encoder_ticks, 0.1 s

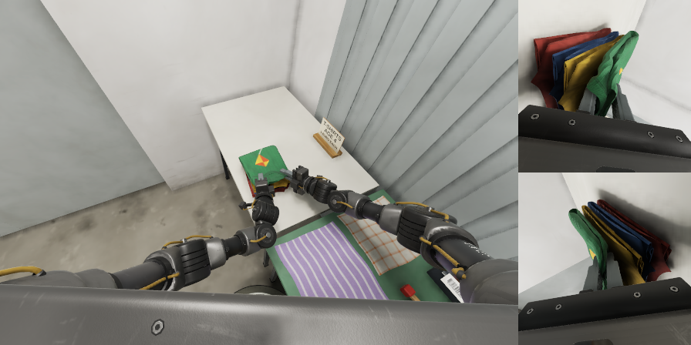R joints 41 25 -84 62 9 8 -27, 643 -86 79, 64 68 -34, -34 -14 -93, 8. L joints 24 -7 -72 56 59 -32 -54, 603 10 85, 93 9 -36, 34 15 93, 23. Torso joints 884. Base. Head 2 54. Camera 123 2 790, 59 2 -81, 3 -100 0
2514,2328,1096,2757,2154,2137,1742,8,2318,1971,1234,2680,2719,1680,1433,23,884,0,0,2048,2071,2662

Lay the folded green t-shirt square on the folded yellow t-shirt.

2515,2328,1096,2755,2153,2137,1743,6,2321,1975,1234,2698,2723,1669,1420,42,884,0,0,2048,2069,2661
